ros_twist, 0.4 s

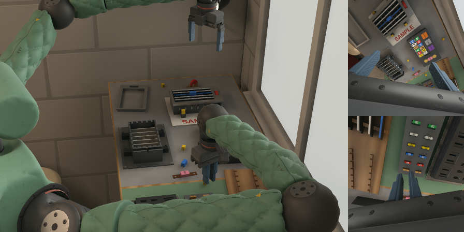R 573 -269 107, 0 1 -100, -96 26 0, 13. L 915 30 341, 0 0 -100, 0 -100 0, 110. Base. Camera -450 -1016 1127, 64 55 -54, 66 -75 1

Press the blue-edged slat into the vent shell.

right_twist: {linear: {x: -0.045, y: -0.259, z: -0.004}, angular: {x: 0.00, y: -0.02, z: -0.94}}
right_gripper: {position: 0.013}
left_twist: {linear: {x: 0.000, y: 0.000, z: 0.000}, angular: {x: 0.00, y: 0.00, z: 0.00}}
left_gripper: {position: 0.110}
cmd_vel: {linear: {x: 0.000, y: 0.000}, angular: {z: 0.000}}
